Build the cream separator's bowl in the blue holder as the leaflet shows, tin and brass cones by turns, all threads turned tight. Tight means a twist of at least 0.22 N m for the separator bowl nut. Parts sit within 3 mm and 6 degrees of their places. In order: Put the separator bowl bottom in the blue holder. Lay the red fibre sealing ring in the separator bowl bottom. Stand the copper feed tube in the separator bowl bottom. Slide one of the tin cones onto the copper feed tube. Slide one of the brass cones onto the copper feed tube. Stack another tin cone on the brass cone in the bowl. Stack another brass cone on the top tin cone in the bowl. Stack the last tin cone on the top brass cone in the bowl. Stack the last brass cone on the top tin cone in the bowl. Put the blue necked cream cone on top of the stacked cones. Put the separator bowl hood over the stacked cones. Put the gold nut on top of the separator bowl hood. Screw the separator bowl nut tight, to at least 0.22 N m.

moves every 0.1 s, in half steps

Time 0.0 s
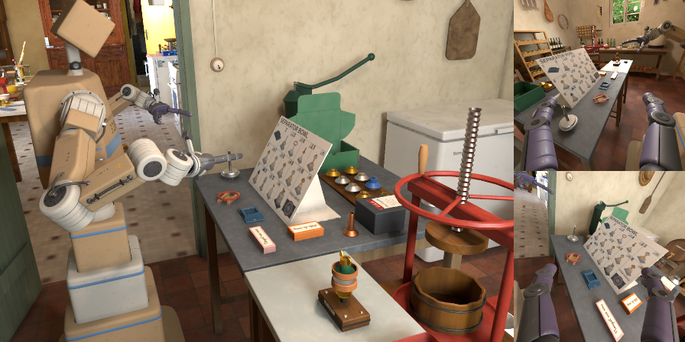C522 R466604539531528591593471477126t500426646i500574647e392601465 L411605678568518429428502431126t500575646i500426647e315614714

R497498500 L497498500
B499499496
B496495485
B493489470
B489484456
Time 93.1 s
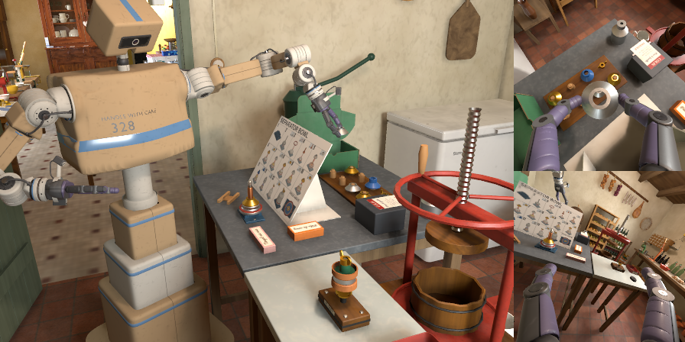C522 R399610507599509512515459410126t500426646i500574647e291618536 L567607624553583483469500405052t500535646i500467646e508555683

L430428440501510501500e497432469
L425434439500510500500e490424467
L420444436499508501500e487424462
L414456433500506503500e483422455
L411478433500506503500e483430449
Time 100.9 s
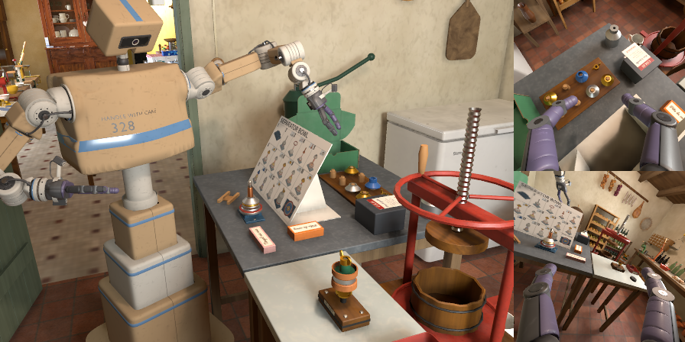C522 R399610507599509512515459410126t500426646i500574647e291618536 L566606622554582482470499405067t500542646i500459646e507546681

L545562579501490501500e497562540
L543564581501490501500e496558533
L539566579501490501500e493550530
L536566579501490501500e494542525
L536568579500490503500
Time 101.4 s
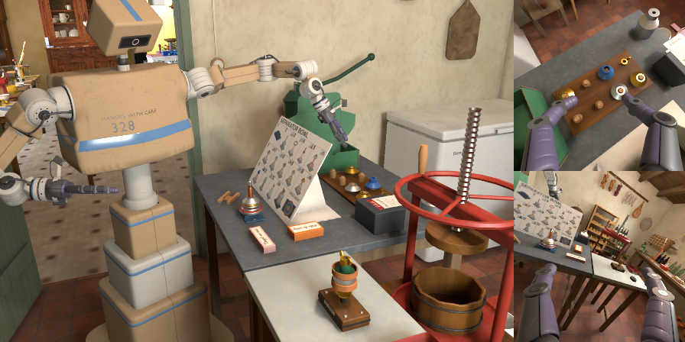C522 R399610507599509512515459410126t500426646i500574647e291618536 L578625643553584488479500402067t500542646i500459646e505561690

L535568578500490503500
L534570577501490501500
L534572574501490504500
L531570568501490504500
L527566558500490503500
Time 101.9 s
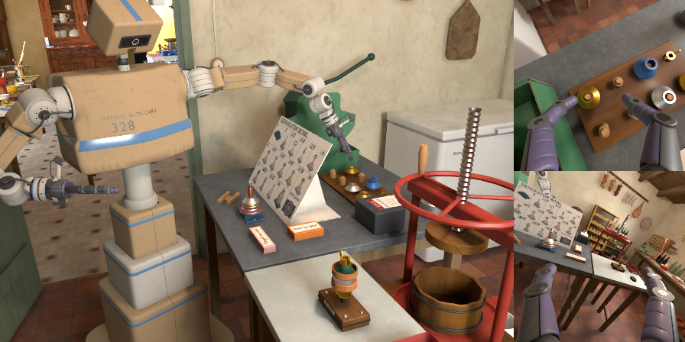C522 R399610507599509512515459410126t500426646i500574647e291617536 L587644662550586494488500401067t500542646i500459646e505565691

L520554543499492501500e513516479
L511536526500496500500
L503520511500498500500
L499506504500498500500
L499502501
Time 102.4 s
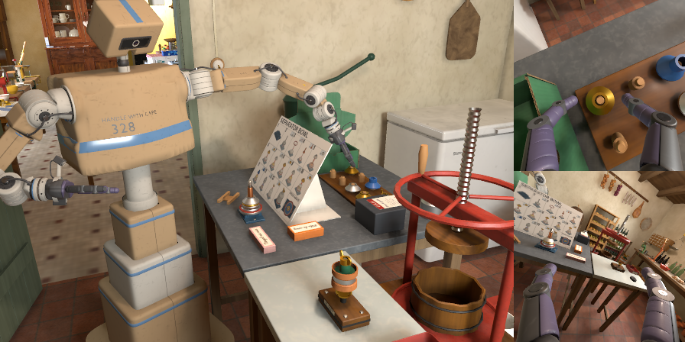C522 R399610507599509512515459410126t500426646i500574647e290618536 L590652668550587496491500400067t500542646i500459646e507568687

hold
hold
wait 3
L494494497
hold
L496494499
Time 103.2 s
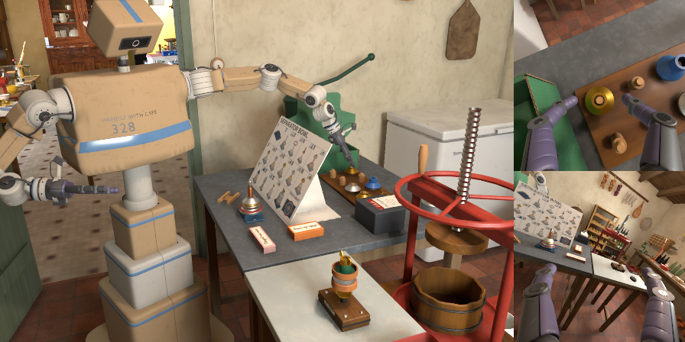C522 R399610507599509512515459410126t500426646i500574647e291618536 L590652668550587496492500400067t500542646i500459646e507568687

hold
hold
L497506500
L496520501
L496532501
L496540501
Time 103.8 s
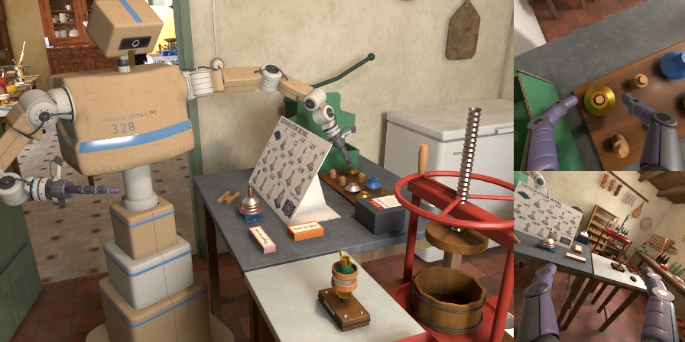C522 R399610507599509512515459410126t500426646i500574647e291618536 L590656668550587496492500400067t500542646i500459646e508569685

L497534500
L496522501
L497510500
hold
hold
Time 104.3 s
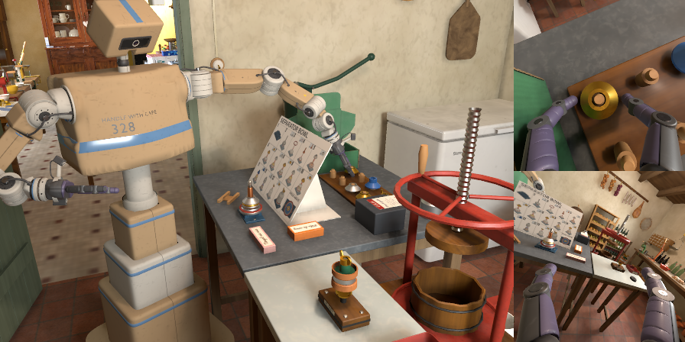C522 R399610508599509512515459410126t500426646i500574647e290618536 L590663668550587496491500400067t500542646i500459646e509571683

Lt500494500i500506500
Lt500498500i500503500
Lt500494500i500509500
Lt500495500i500505500
Li500505500
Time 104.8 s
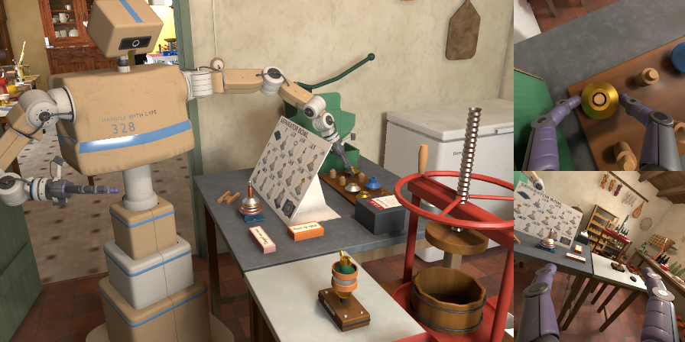C522 R399610507599509512515459410126t500426646i500574647e291618536 L590663668550587496491500400055t500536646i500464647e509571683

Lt500499500i500502500
Lt500495499i500509498
Lt500491498i500516497
L497494500t500489498i500518496
L496482499t500488498i500518497
L494464494
L487442479
L478424463
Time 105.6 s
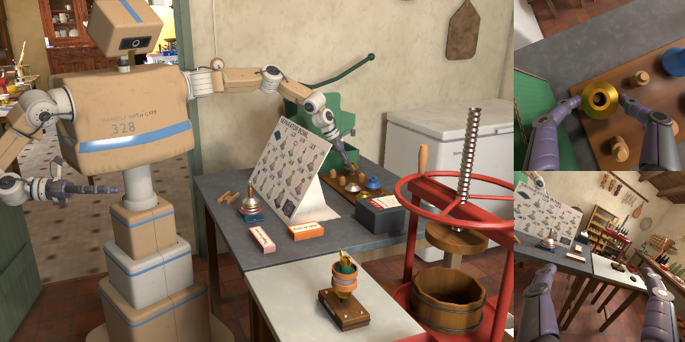C522 R399610508599509512515459410126t500426646i500574647e290618536 L589657666550587496492500400053t500536646i500466647e508569686

L469414446
L464416435
L462418428500500497500
L461420426
L458422426
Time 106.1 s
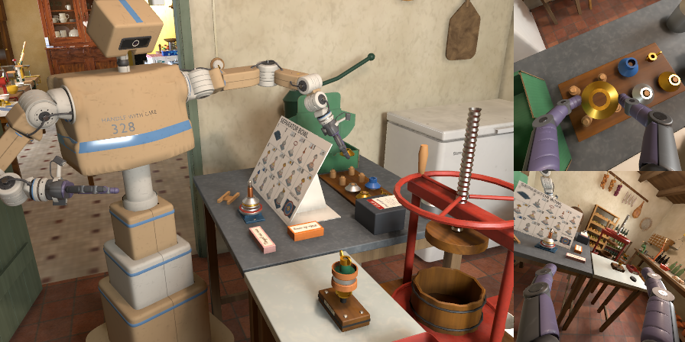C522 R399610507599509512515459410126t500426646i500574647e291618536 L580636650551586495491500400053t500536646i500466647e506564689

L458424423
L458426423
L458426421
L457428422
L454428419e513444439
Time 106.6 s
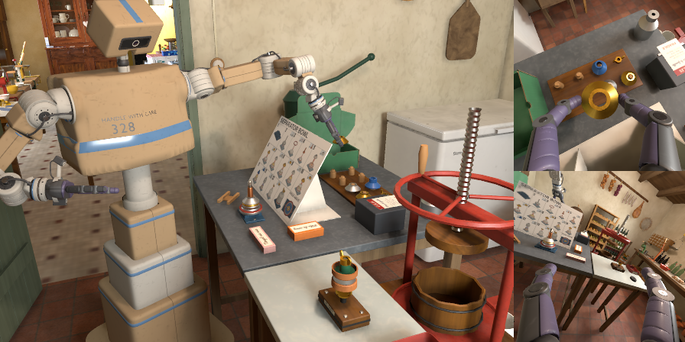C522 R399610507599509512515459410126t500426646i500574647e291618536 L569617630552586495491500400053t500536646i500466647e510555679

L451432422500500500500e505428436
L449430421e495414432
L448434428e486418432
L445436428500500500500e479420431
L437442428e469418432
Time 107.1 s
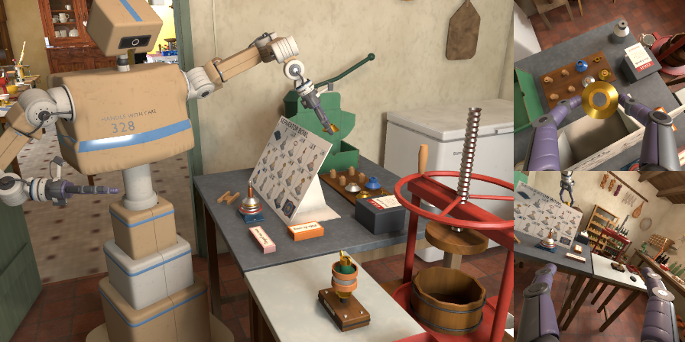C522 R399610507599509512515459410126t500426646i500574647e291618536 L556600609552585495491500400053t500536646i500466647e507535663

L430452432500502500500e461422435
L420470442500504500500e461438446
L411490450499506501500e463450455
L405516464500508503500e473466462
L405536473500510503500e485484462
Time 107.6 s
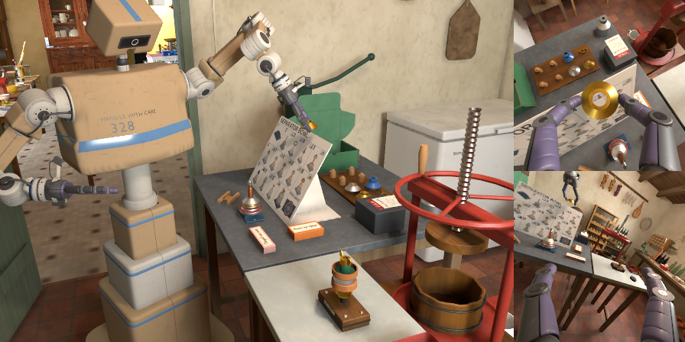C522 R399610507599509512515459410126t500426646i500574647e290618536 L535595595552585493487500401053t500536646i500466647e498520650

L407554480500510503500e493498459
L411564484500508503500e497506449
L417570490499508504500e497512443
L418574491499510504500
L424578494500510503500
